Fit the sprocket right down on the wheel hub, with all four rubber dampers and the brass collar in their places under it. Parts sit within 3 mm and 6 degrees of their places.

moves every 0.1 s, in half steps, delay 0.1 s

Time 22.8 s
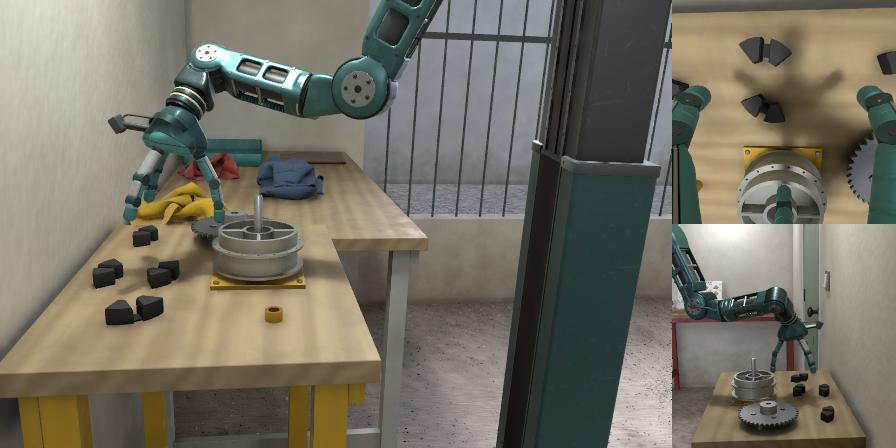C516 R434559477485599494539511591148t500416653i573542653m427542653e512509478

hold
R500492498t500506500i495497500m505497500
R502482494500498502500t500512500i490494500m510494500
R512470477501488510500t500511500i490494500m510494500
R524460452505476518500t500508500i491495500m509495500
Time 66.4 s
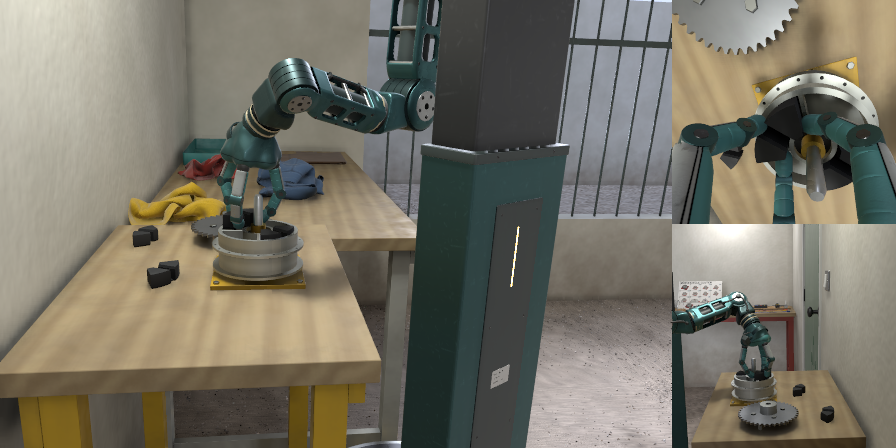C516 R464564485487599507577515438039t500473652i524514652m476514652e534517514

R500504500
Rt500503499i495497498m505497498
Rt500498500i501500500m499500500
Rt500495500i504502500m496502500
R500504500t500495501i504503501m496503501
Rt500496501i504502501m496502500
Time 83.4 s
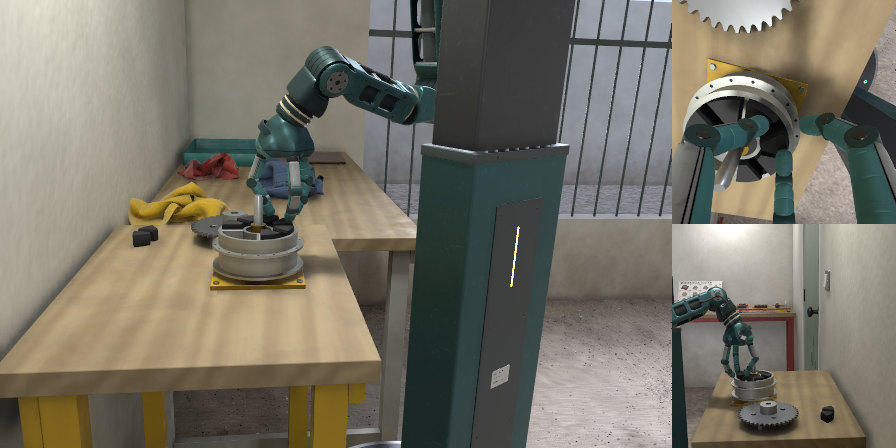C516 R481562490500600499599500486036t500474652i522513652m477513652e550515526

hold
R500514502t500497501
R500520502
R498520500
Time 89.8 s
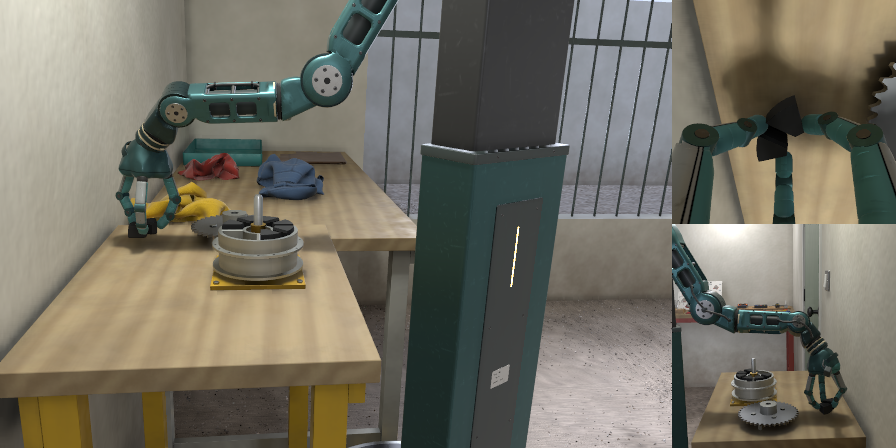C516 R413576514492600499589507455039t500473652i524514652m476514652e498508513

R512470457481572531500
R514472455475572530500
R516474455470572528500
R516476457466568525500
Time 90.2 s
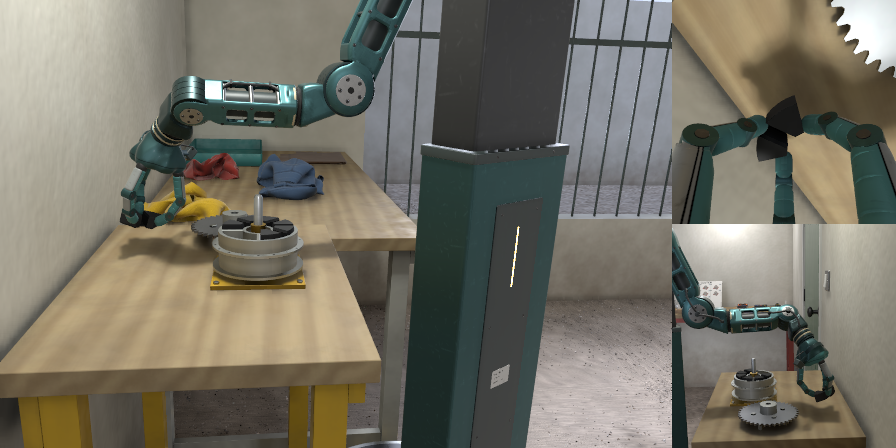C516 R415570505469595496553514417039t500473652i524514652m476514652e506511508

R518476457460566521500
R518476457456566518500
R520476457453564514500
R519476459451564510500
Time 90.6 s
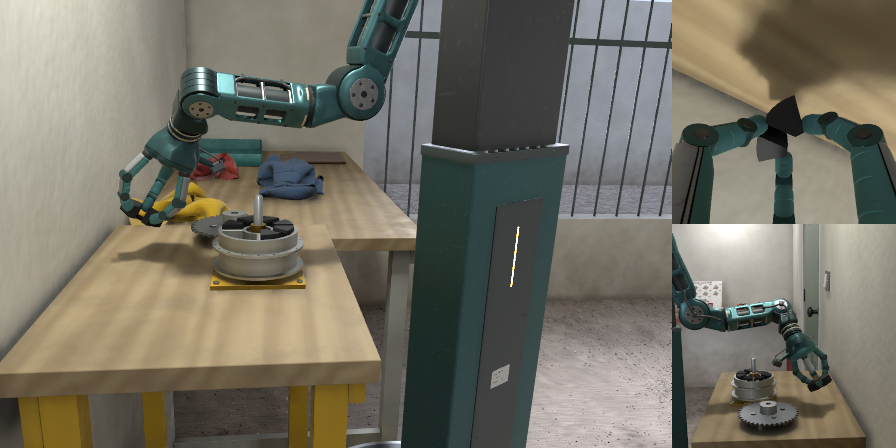C516 R418564496451587491507493400039t500473652i524514652m476514652e510513506

R521478462449562508500
R521478462446560504500
R523478464444560497500
R523478466445558491500
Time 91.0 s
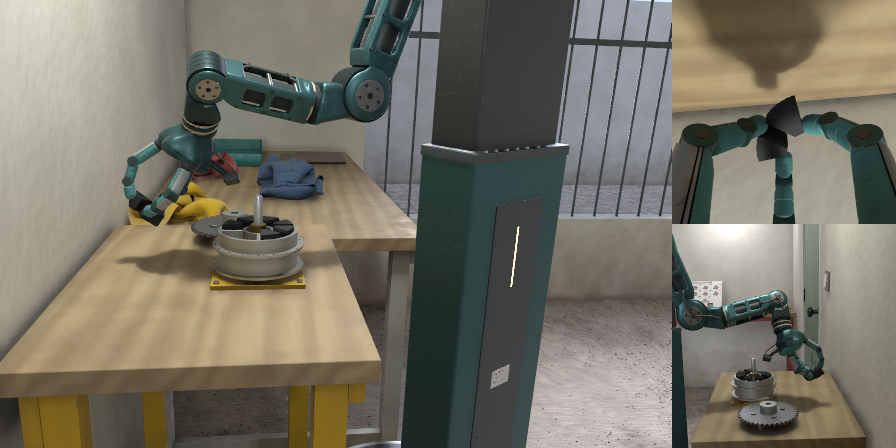C516 R423560487440579485465458416039t500473652i524514652m476514652e512513506

R523478466445558487500
R523478468445558485500
R524478472445558483500
R526482474447558482500
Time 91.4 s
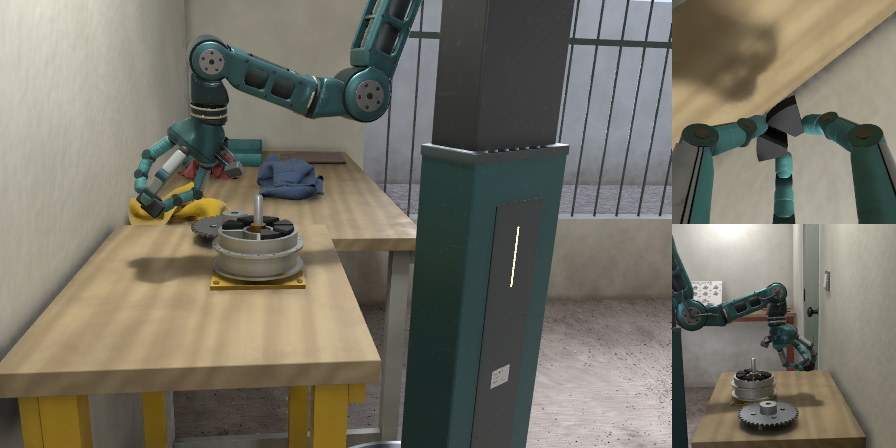C516 R428555480439577480434437460039t500473652i524514652m476514652e512513507

R526482474447558482500
R528484476447558480500
R530484478447558480500
R532484481447560480500
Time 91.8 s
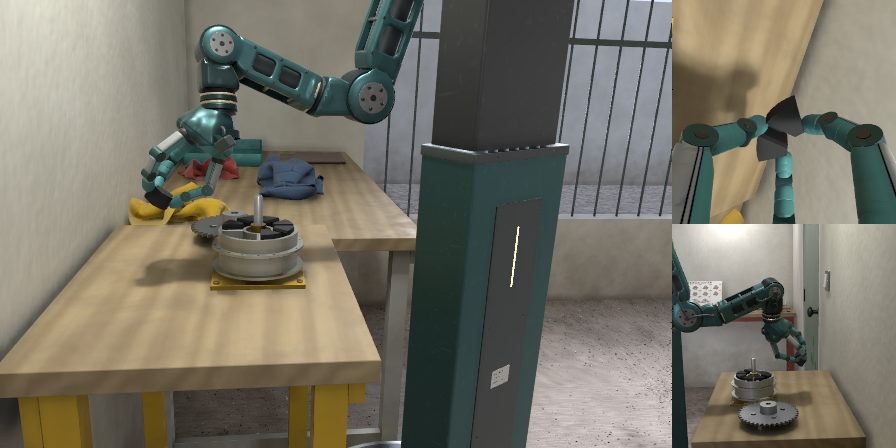C516 R433551474440577477420442516039t500473652i524514652m476514652e514514509

R532486483450560478500
R533488485450560474500
R533488487452558472500
R533490489456560470500
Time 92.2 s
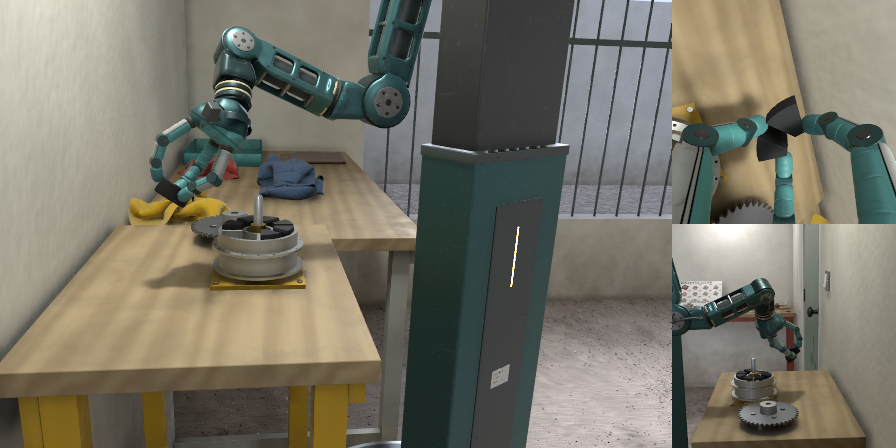C516 R440548471443578475431471566039t500473652i524514652m476514652e522516512

R533492493461562467500
R535494493465562463500
R535496495469564459500
R536498499475564458500
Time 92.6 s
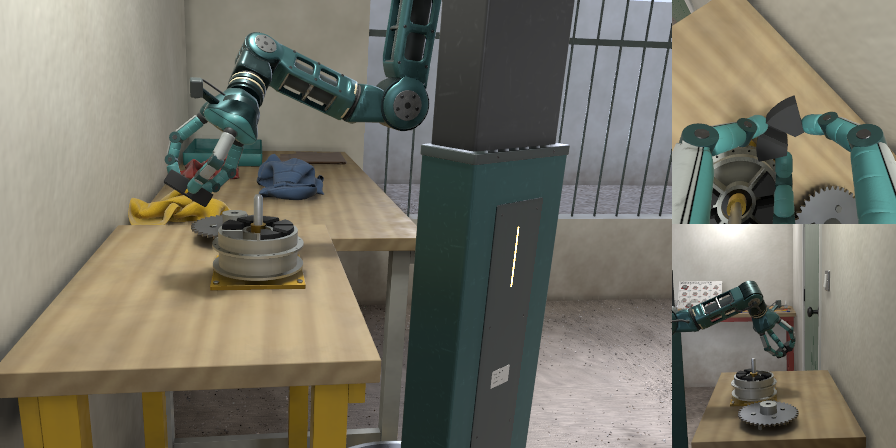C516 R447546469451584475465507593039t500473652i524514652m476514652e531517515

R534500501482566456500
R534506503489568457500
R534510505493568457500
R536516507499568458500
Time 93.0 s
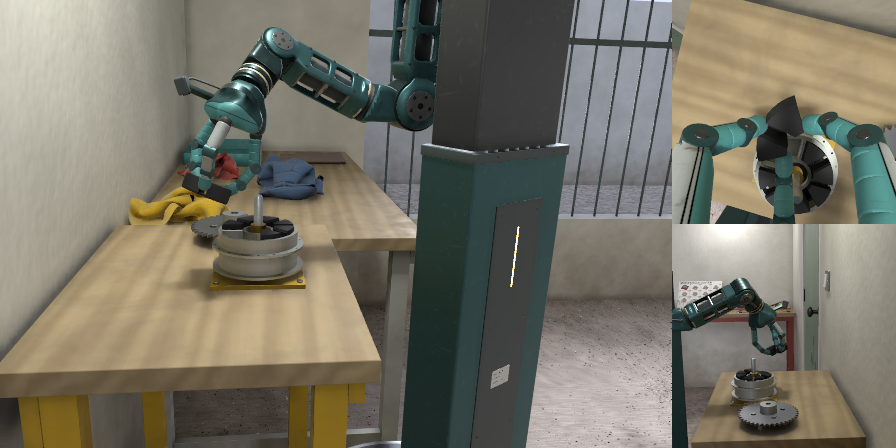C516 R455547469469593483516523596039t500473652i524514652m476514652e535517516

R535524509505564458500
R531538511513544463500
R527552512515522467500
R517548509512508479500
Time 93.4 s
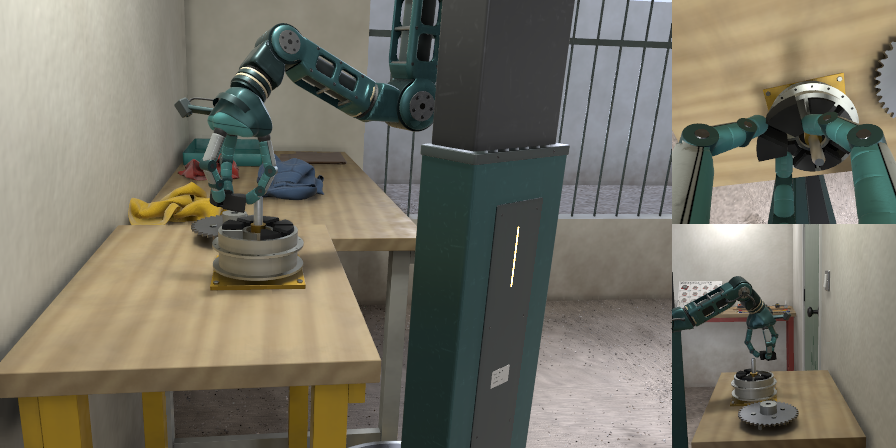C516 R462552471492600495559509580039t500473652i524514652m476514652e534517515

R508534505505502490500
R504516500
R502504500
hold
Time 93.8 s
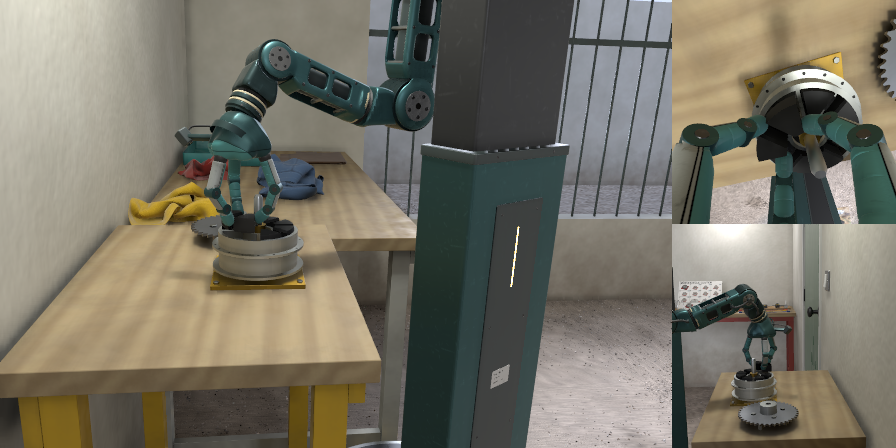C516 R465560473502600501563498578039t500473652i524514652m476514652e533517514

hold
R500506500
R500510502498500498500
R500512502
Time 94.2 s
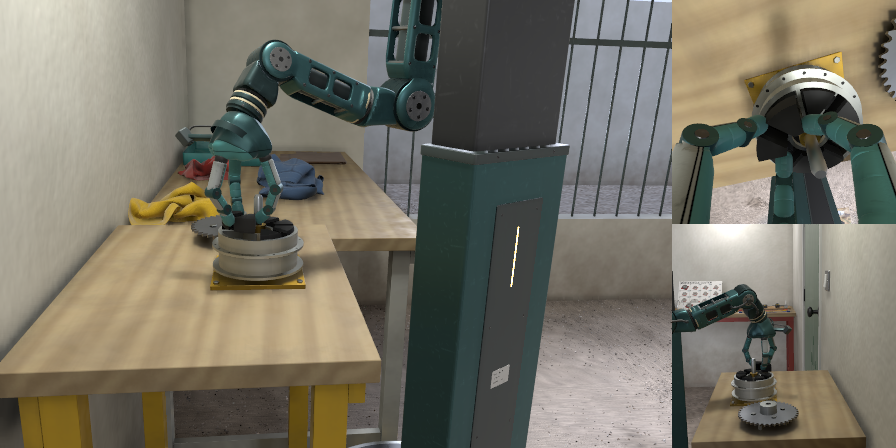C516 R465560473502600500562499578039t500473652i524514652m476514652e533517514

R500510500498500500500
R500508500
R500506500
R500504500
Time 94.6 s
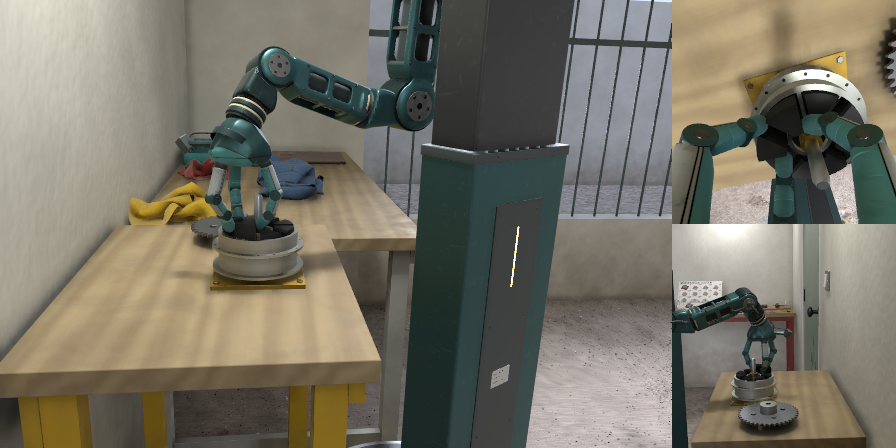C516 R465563473503600499562499578039t500473652i524514652m476514652e533517515

Ri493496498
Rt500503499i496497499m504498499
Rt500498500i501500500m499500500
Rt500495501i504502501m496502501
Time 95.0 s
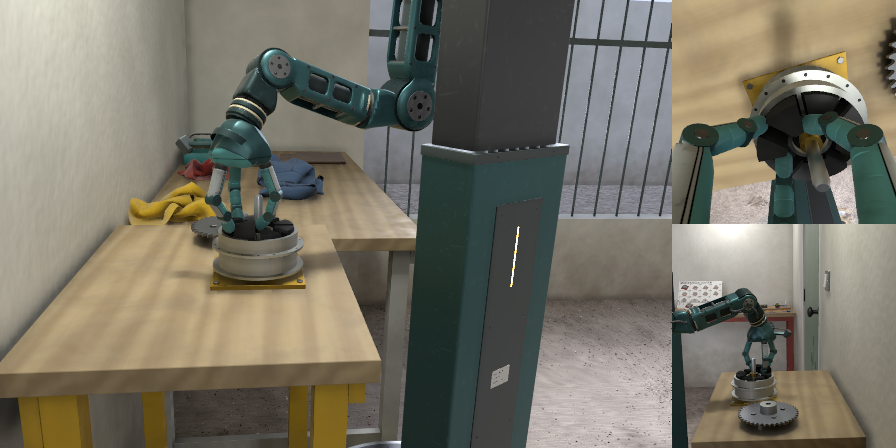C516 R465563473502600499562499578039t500473652i525514652m476514652e533517515

Rt500495501m496502501
Rt500495501i504503501m496502501
Rt500498500i505503501
Rm496503501
Ri505503501
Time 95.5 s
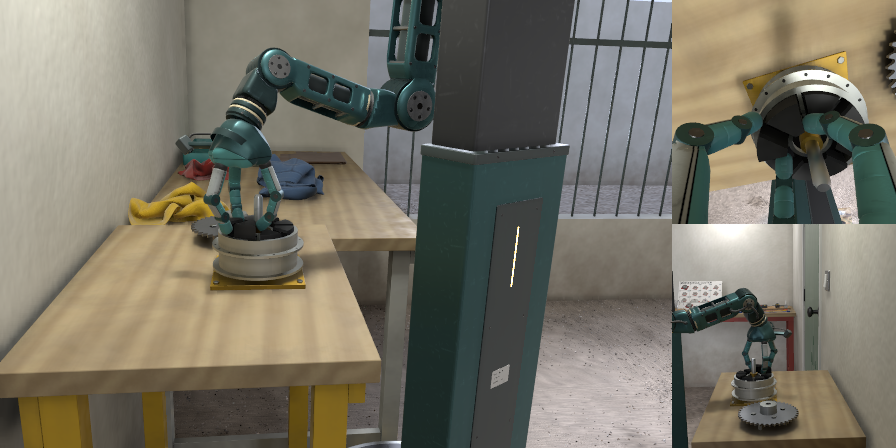C516 R465563473502600499562499578047t500467653i526515652m473516652e533517515

Ri506503501m496502500
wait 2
Ri506504502
hold
R500494502i507504502m499501501
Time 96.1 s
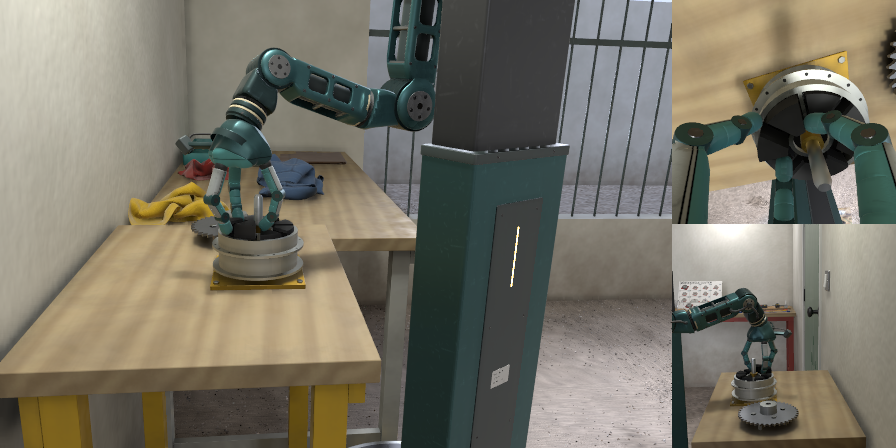C516 R465563472502600499562499578049t500467653i527516652m470517652e533517515

R500486502m500500501
R498482500m502499500
R496480496t500503500i497498500m503498500
R493484489500498502500i494497499m504498500
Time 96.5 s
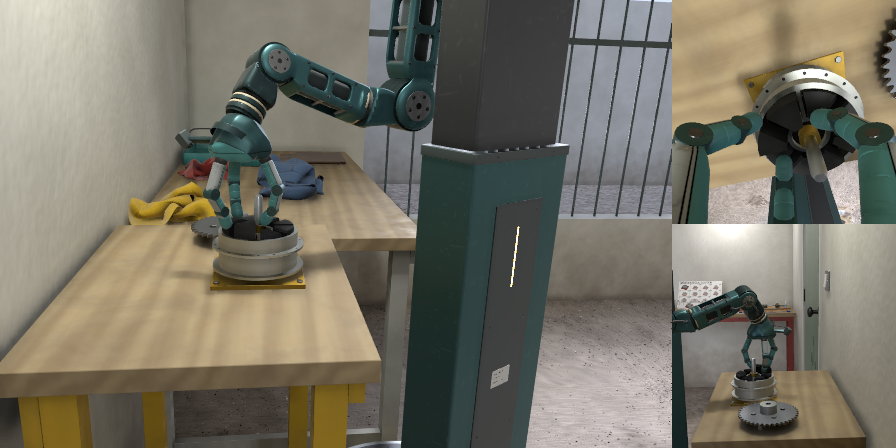C516 R465560473502600499562499578054t500467653i533519653m470517653e533517515

R489490485502498502500i494496499
R488498481t500504499i495497498m505497498
R488504481502500502500t500500499i498499500m501499500
R491512487t500499500
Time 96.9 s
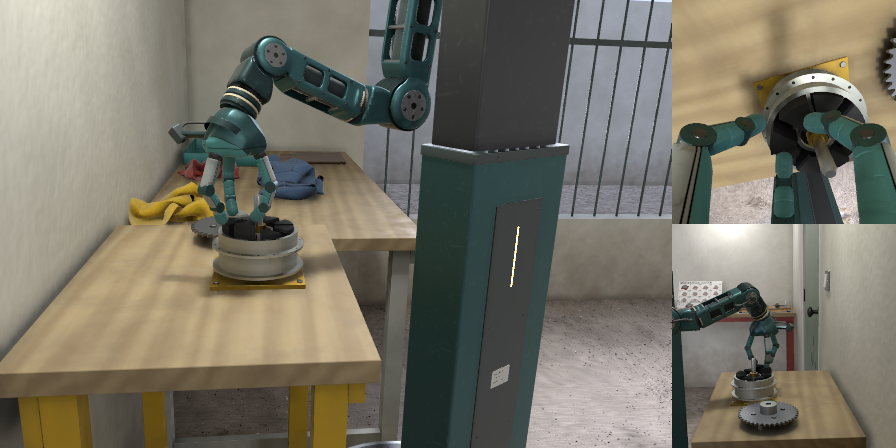C516 R463559469501600500562499579042t500471652i526515652m475514652e530517513

R495516494
R498522498
R496528498
R496530498m499500500
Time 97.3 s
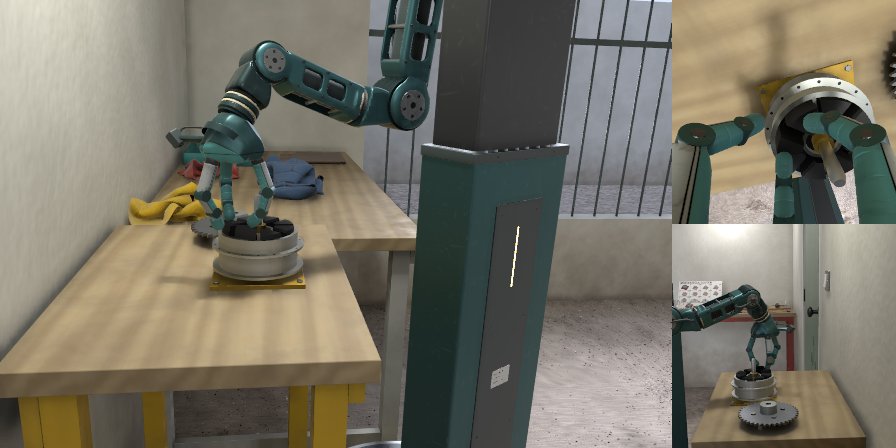C516 R462561469500600501562499579044t500470652i527515652m474515652e529517512

R496530496
R498528498
R500526500
hold
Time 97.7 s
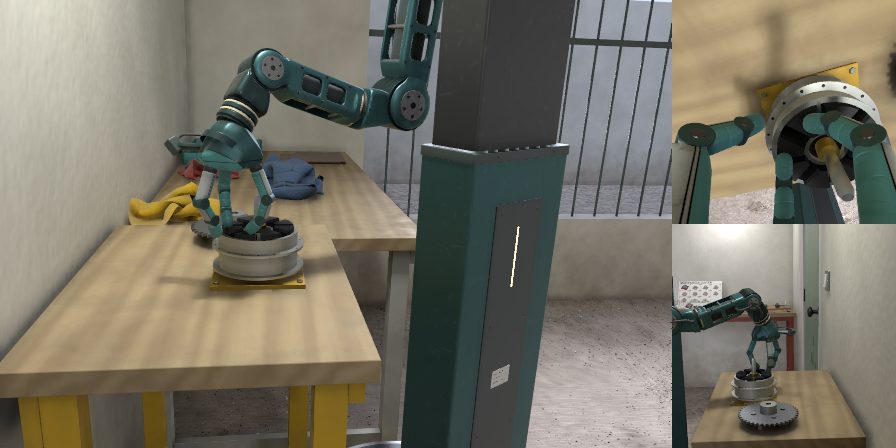C516 R462563468500600501562499579044t500470652i526515651m474515651e529517512

Ri500500502m500500502
hold
hold
R500496502498500500500t500493500i507504502m493504502
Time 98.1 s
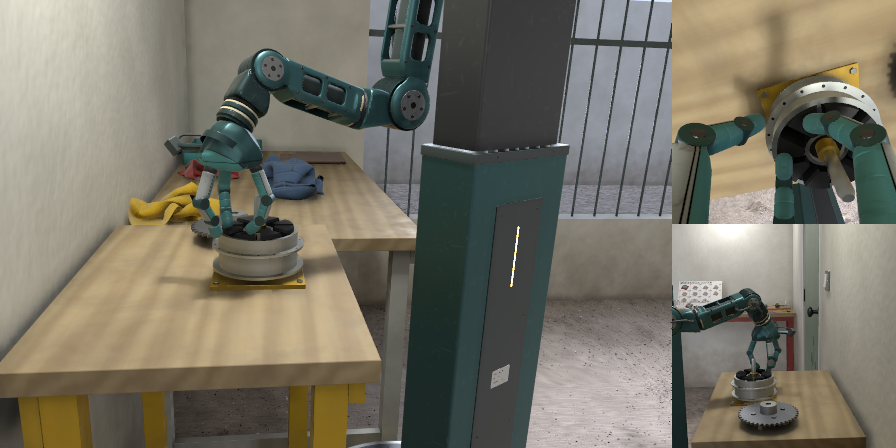C516 R462563468500600501562499579044t500470652i526515652m474515651e529517512

R498470504496500504500t500491500i511506502m490506502
R489438513489500517500i511506501m490506501
R482420525481498535500i504502500m497502500
R474428542476498552500i499500499m500500499
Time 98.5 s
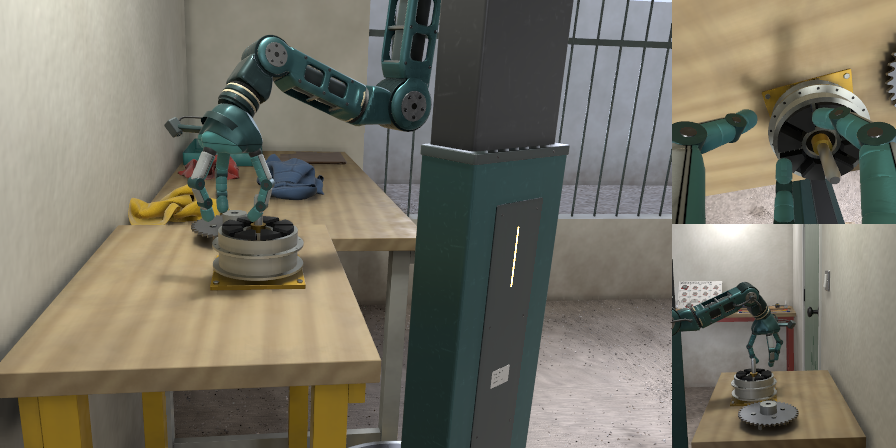C516 R460555469493600495561508579064t500461652i536521654m464520653e531517513

R468446554475496562500
R465468561483496563500m501499499
R463484565491496557500
R462504577505496543500
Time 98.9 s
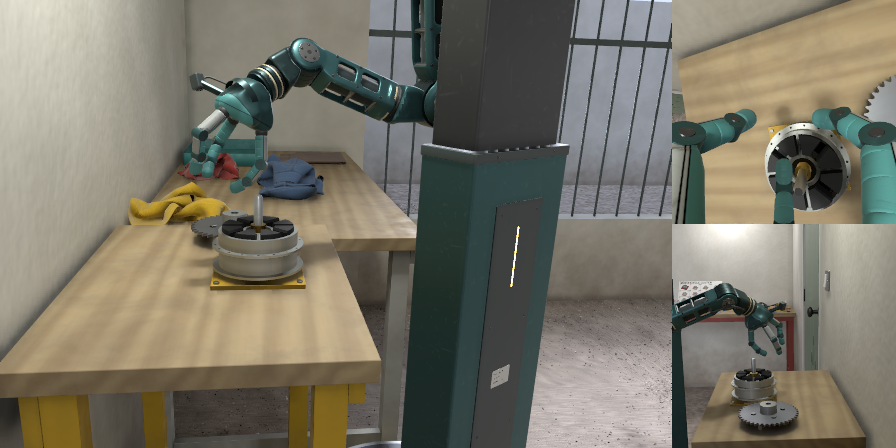C516 R452544480454586480548543577063t500461652i535520653m466520652e548516519

R464516591517496532500
R476530602527496518500
R487542609532494507500
R499550606533492485500
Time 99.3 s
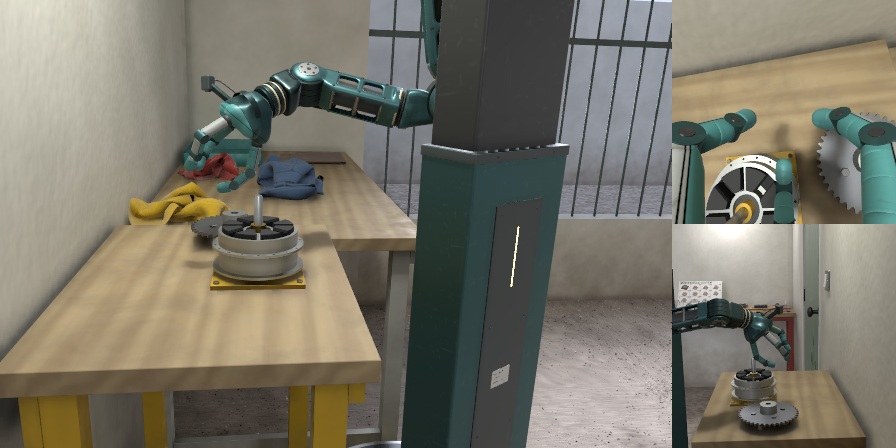C516 R445548499438578488537542583062t500461652i534520653m466520652e553515515

R508554599531492462500
R515554588523492442500
R518552576514492429500
R519544560506494432500
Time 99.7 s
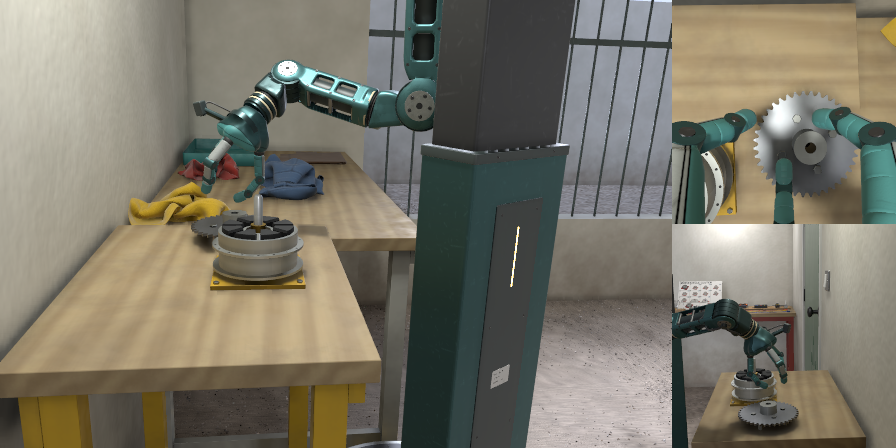C516 R449561521469595501538512592062t500461652i534520653m466520652e535517516

R516538545501498442500
R514528525499500462500
R509518513500500478500
R506510504
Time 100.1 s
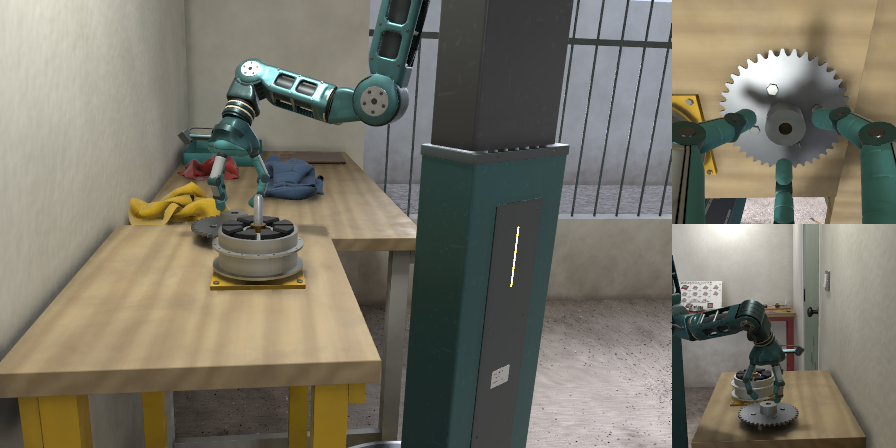C516 R452568528498600500539500592062t500461652i534520653m466520652e523516521

hold
R500500500500500500500
hold
R498502500
R498512500
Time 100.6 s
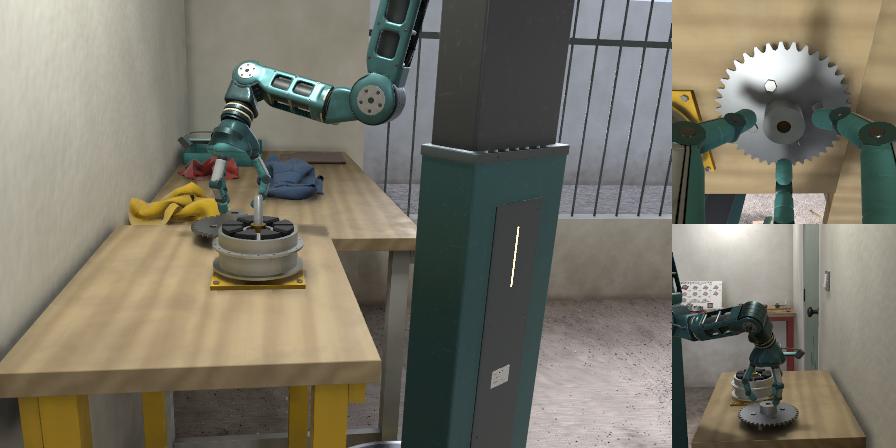C516 R453568528500600500539499592062t500461652i534520653m466520652e521516521

R500522498
R502528498
R502528500t500503500i497499500m502499500
R500522502i496498499m503498499
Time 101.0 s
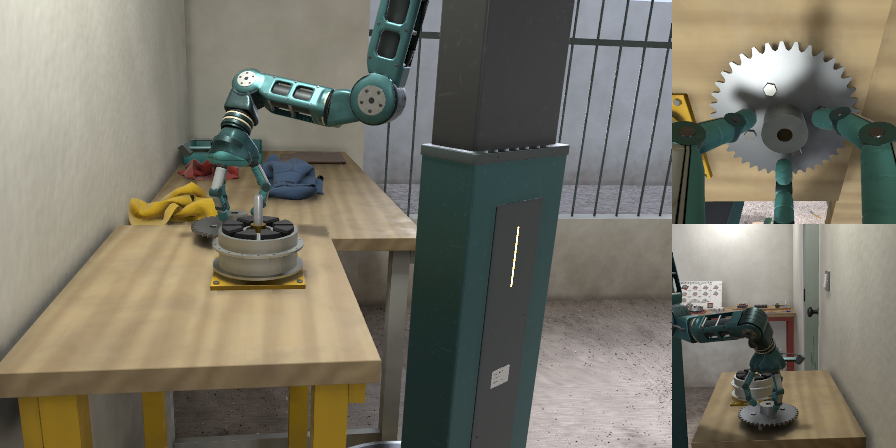C516 R453573528501600500539499592062t500461652i534520653m466520652e521516521

R498514500t500508498i489494497m510494498
R498506500t500501500i498499500m501499500
Rt500498500i502501501m498501501
Rt500497501
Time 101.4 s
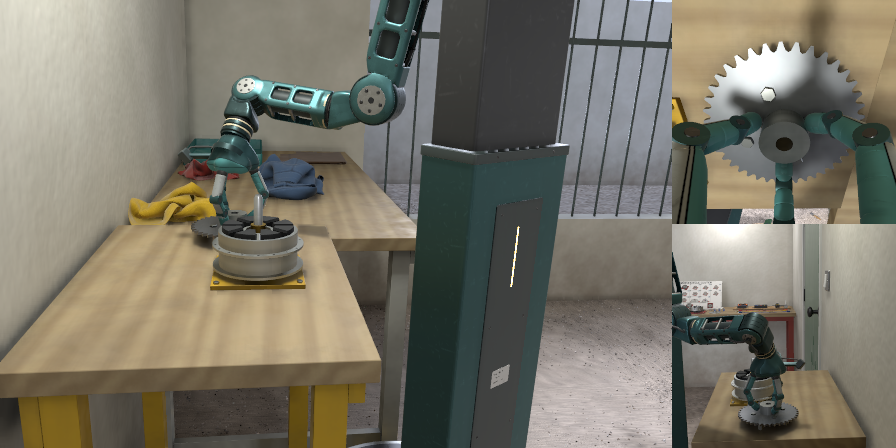C516 R452576528500600500539499592050t500466652i528516652m471517651e521516521

Rt500502501i498499501m501499501
Rt500504500i496498500m504498500
Rt500505500i495497500
Rt500505500i495497500m504498500
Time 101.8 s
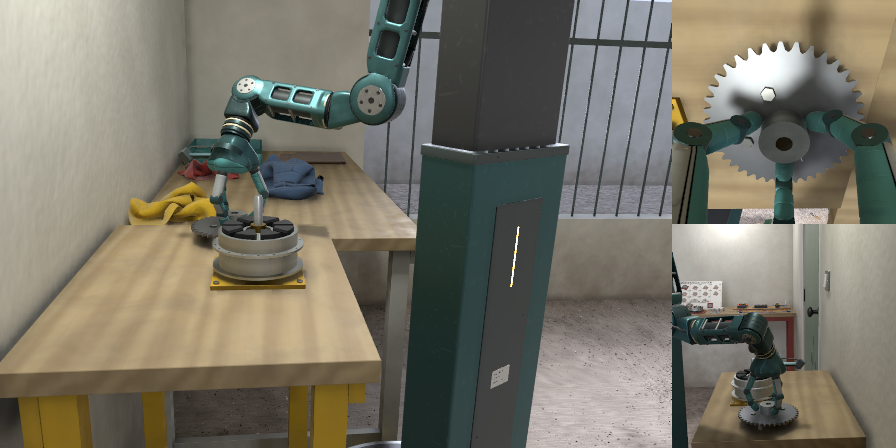C516 R452575528500600500539499592049t500467652i528516653m471517652e521516521

Rt500505500i495497500m504498500
Rt500505500i499500500m504498500
Rt500501500i498499499m501500500
Rt500511496i485491494m513493495
Rt500521490i472484485m525485486
Rt500529485i465480477m533481478
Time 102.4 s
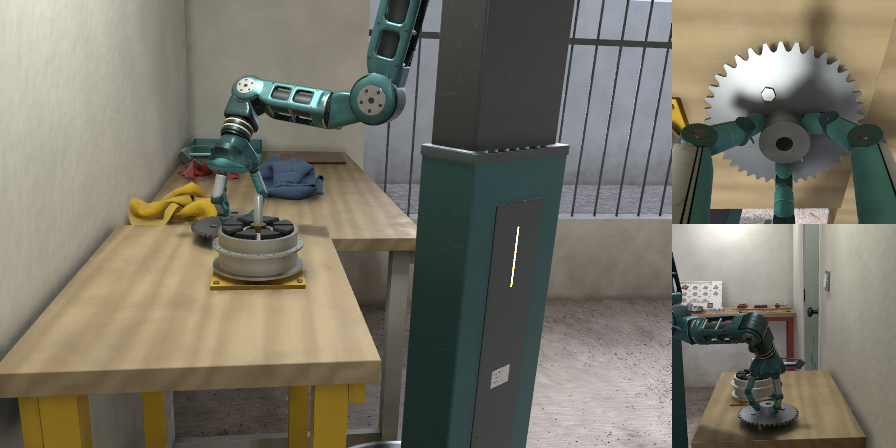C516 R452575528500600500539499592042t500471653i525514653m475515652e521516521

Rt500527486m533481479
Ri467481479
Rt500526487
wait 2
R502488500
R502474498
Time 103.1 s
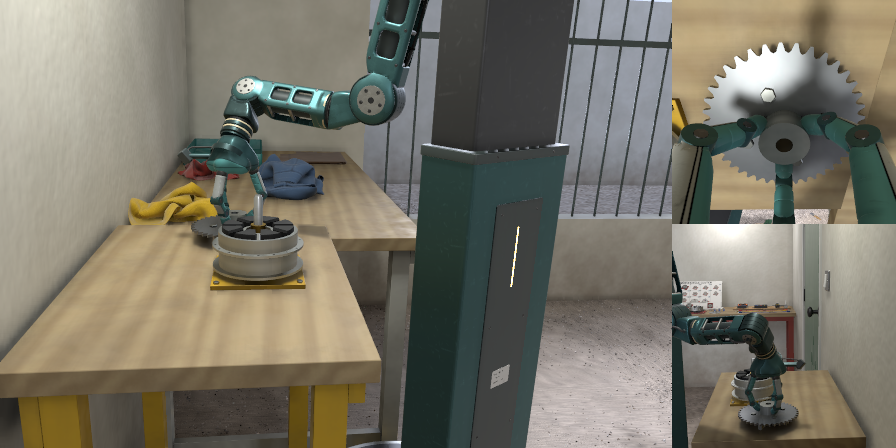C516 R452576528500600501539499592039t500473652i524514652m475514652e521516521

R503450492
R505430482
R513414469500504500500
R515412459500508500500
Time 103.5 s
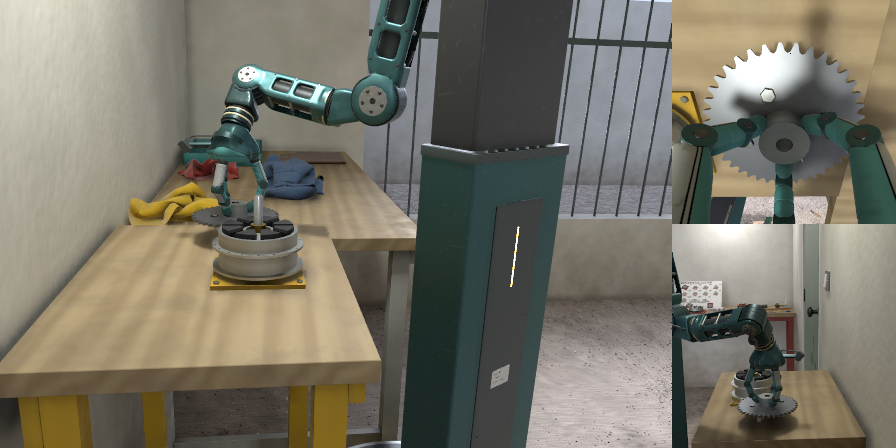C516 R453568526500600500539499592039t500473652i524514652m475514652e522516521

R520420451500510500500
R523430444500512500500
R525436438500512500500
R525442434500514500500
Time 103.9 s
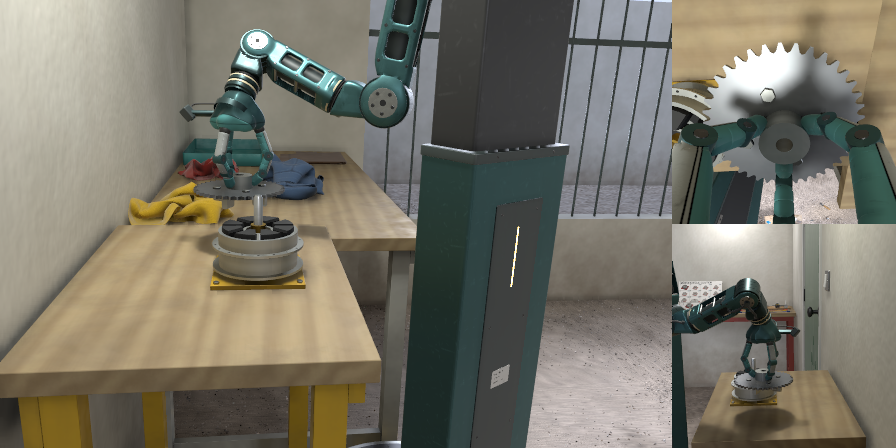C516 R457553516501600501545499589039t500473652i524514652m475514652e526517518

R526448430500516500500
R526454428498516500500
R528460426498516500500
R528466424500518502500
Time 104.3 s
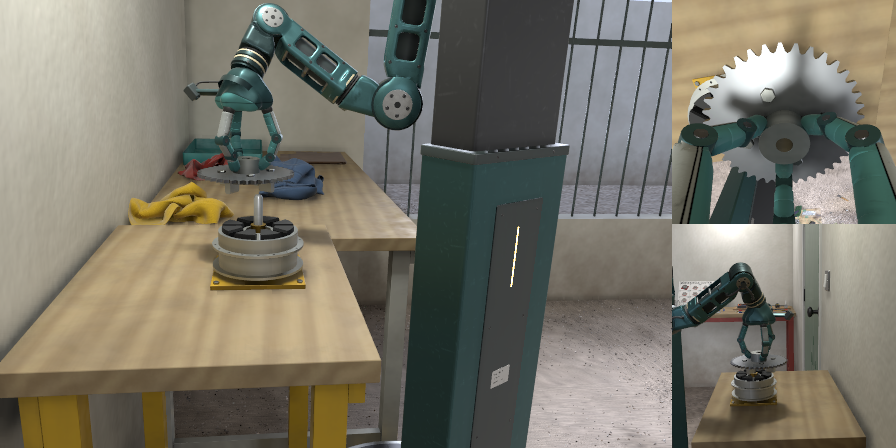C516 R462543502501600501554499584039t500473652i524514652m475514652e529517516

R528476424500518500500
R526486426498518500500
R521502438498514500500
R516514451500510500500
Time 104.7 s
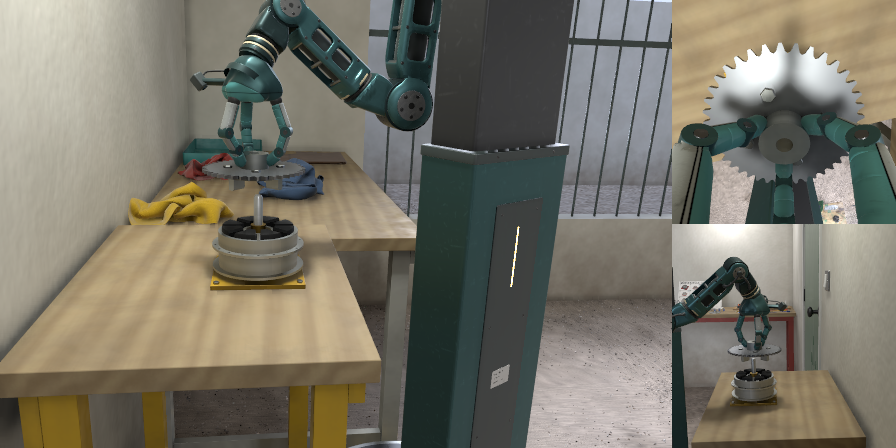C516 R469539485501600501565499576039t500473652i523514652m475514652e533517515

R510518473
R505514490
R502506500
hold
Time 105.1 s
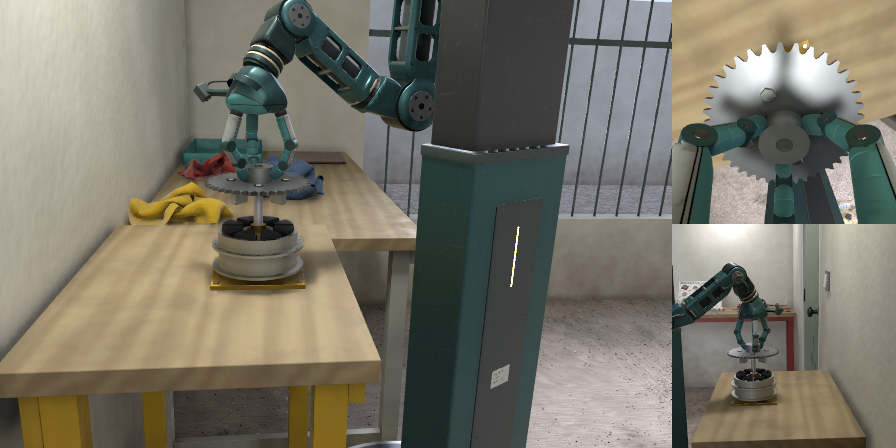C516 R470544479501600501568498574039t500473652i523514652m475514652e535517515

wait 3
R502492500
Ri466482478m533482479
Ri466482478m533482479
Ri466482478m533482479
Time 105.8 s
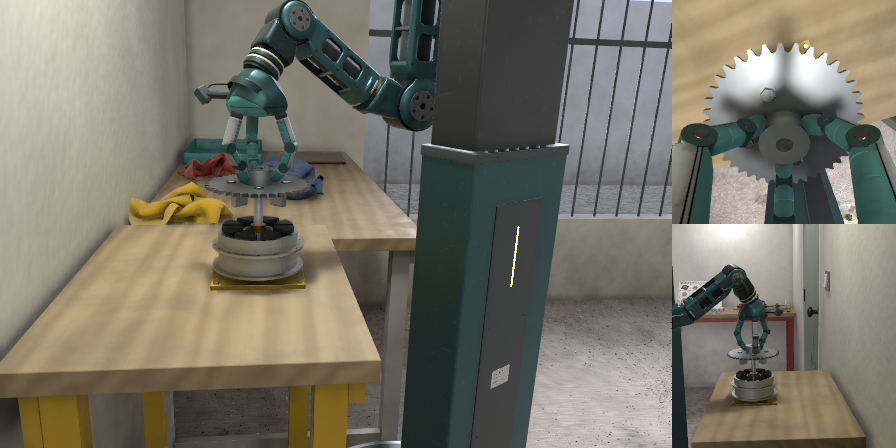C516 R470544479501600501568499574039t500473652i523514652m475514652e535517516

Ri466482479m533482479
Ri466482479m533482479
R500496500i466482479m533482479
R498500502500502500500i466482479m533482479
R498506502i466482479m533482479
R500510502i466482479m533482479
R502514500i466482479m533482479
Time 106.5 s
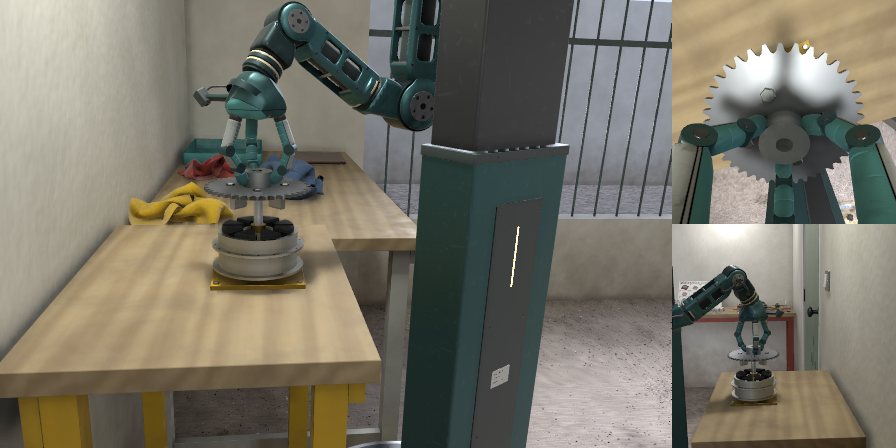C516 R470545480501600501568499573039t500473652i523514652m475514652e536517516

R502518500i466482479m533482479
R502520500i466482479m534482479
R502518500i466482479m534482479
R502516500i466482479m534482479
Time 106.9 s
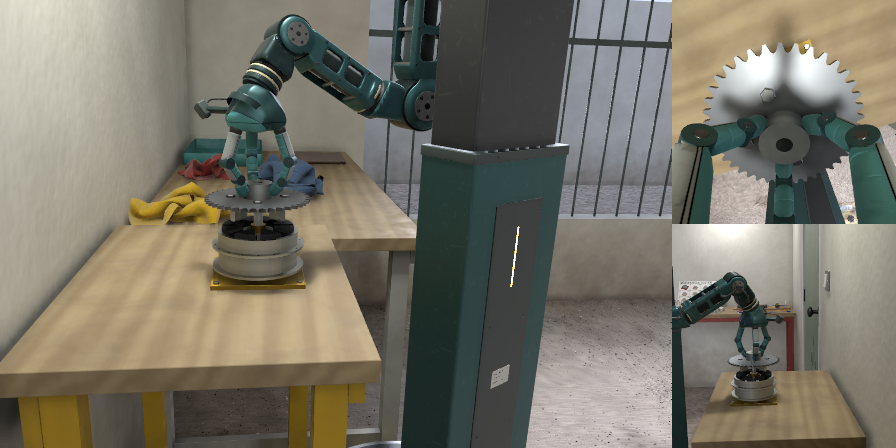C516 R470551480501600501568499573039t500473652i523514652m475514652e538517517

R500512500i466482479m534482479
R500512500i466482479m534482479
R500510500i466482479m534482479
R502510500i466483479m534482479
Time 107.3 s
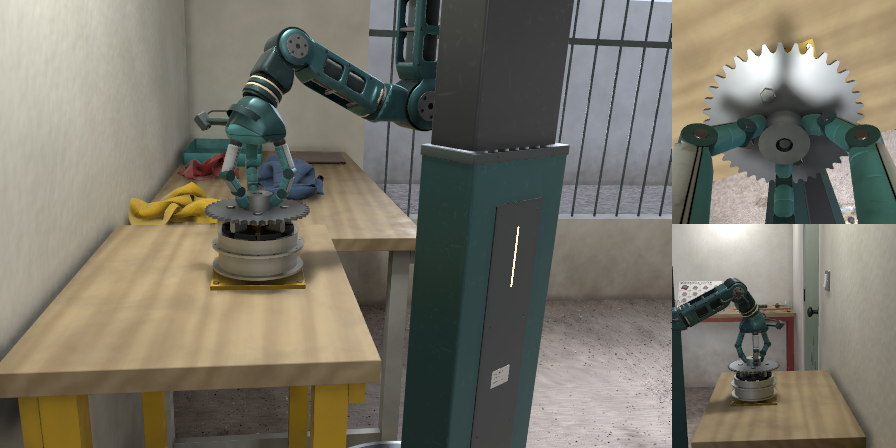C516 R470555480501600501568499573039t500473652i523514652m475514652e539517517

R502510500i466483479m534482479
R500508500i466483479m534482479
R500506500i466483479m534482479
Rt500526488i466483479m534482479
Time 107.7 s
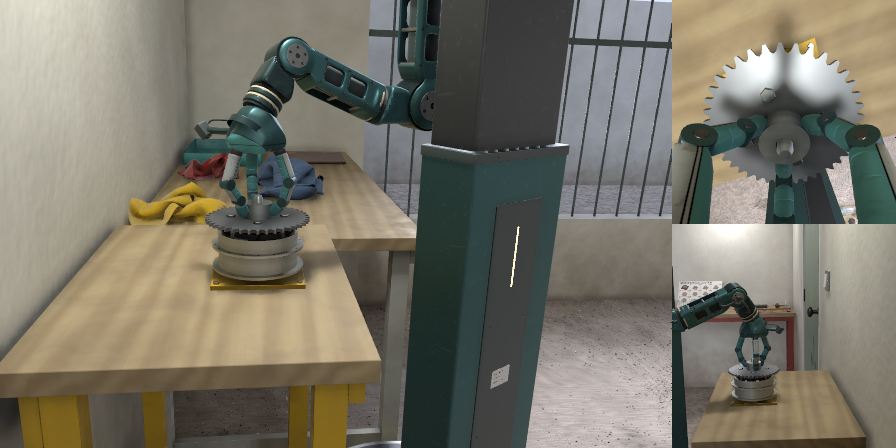C516 R470559480501600501568499573039t500473652i523514652m475514652e540517518

R502500500i466483479m534482479
Ri466483479m534482479
Ri466483479m534482479
Ri466483479m534482479
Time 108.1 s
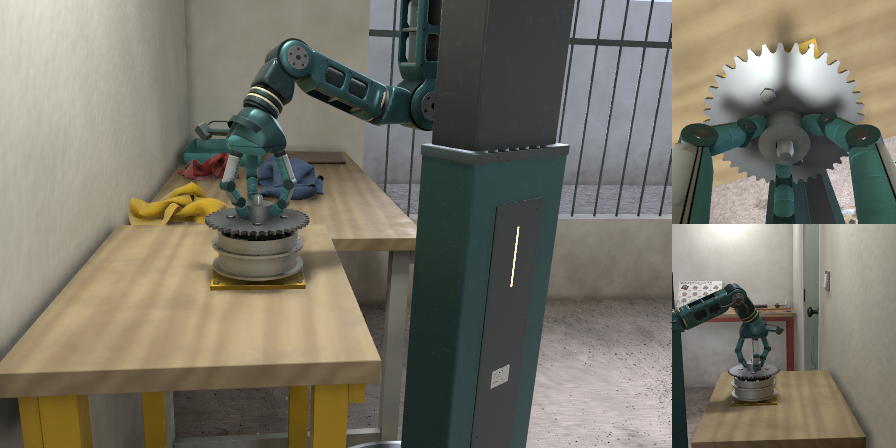C516 R470559480501600501568499573039t500473652i523514652m475514652e540517518

R500498500i466483479m534482479
R500494500i466483479m534482479
R500498500t500514495i481491492m519490492
Rt500501500i499500500m501500500
Rt500499500i501500500m499500500
Rt500499500i501501500m499500500
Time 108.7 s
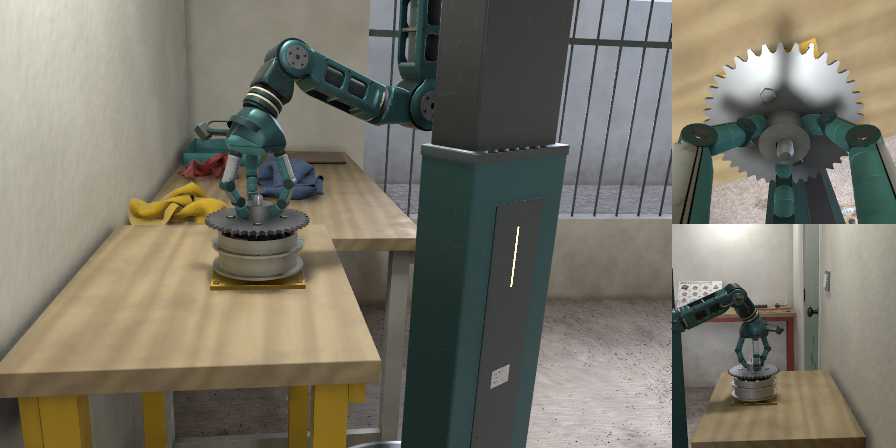C516 R470558480501600501568499573042t500471652i525514653m474515652e540517518

Rt500499499i501501499m499500499
Rt500498499i501501499m499501499
Rt500493500i507504500m494503500
hold
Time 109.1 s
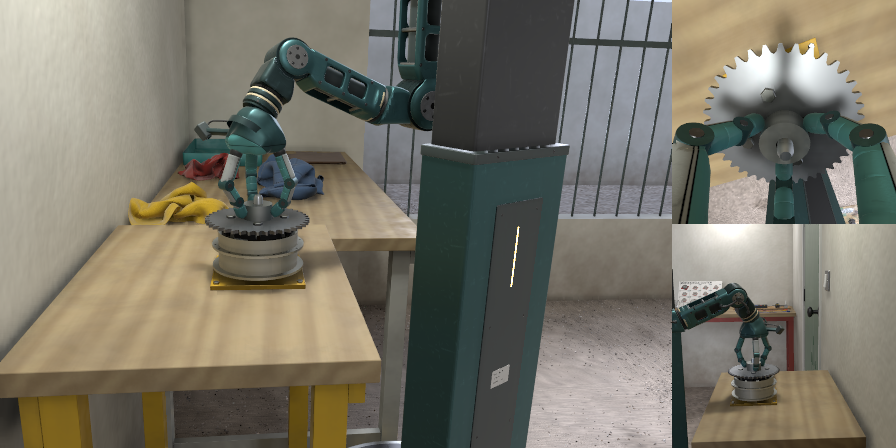C516 R470559480501600501568499573046t500469652i527515652m472516652e540517518

hold
Ri502501500m499501500
R500494500t500495500i504502500m496502500
R500484500
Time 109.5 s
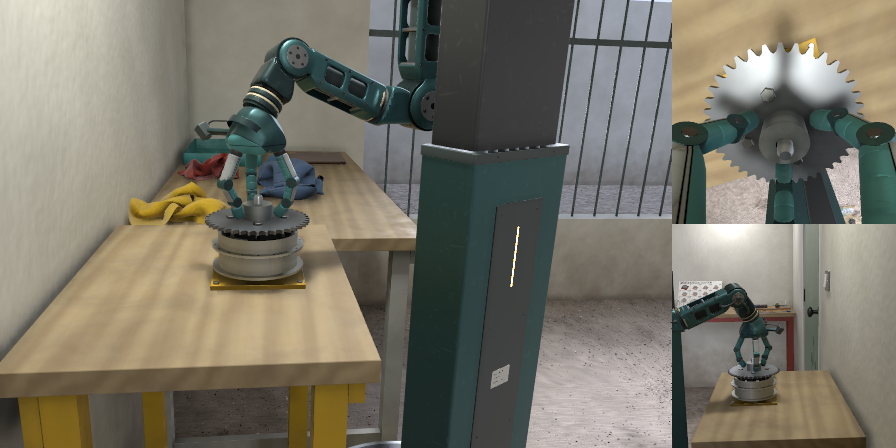C516 R470558480501600501568499573058t500463652i533519652m468519652e540517518

R500466500t500495500i504502500m496503500
R498444500498500502500t500495500i505503500m495503500
R490428495495500510500t500495500
R481422490490500519500t500493500i506504500m494504500
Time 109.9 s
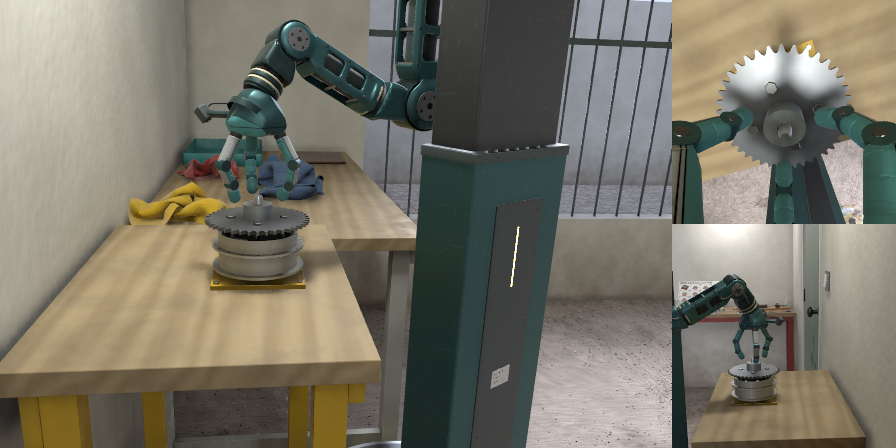C516 R470550479499600500568501573071t500456652i538522652m462522652e538517517

R477428488486500525500t500496500i504502500m496502500
R477440488486500525500t500493500i507504500m493504500
R483458491488500521500t500496500i504502500m496502500
R491474493491500515500t500492500i507504500m493504500
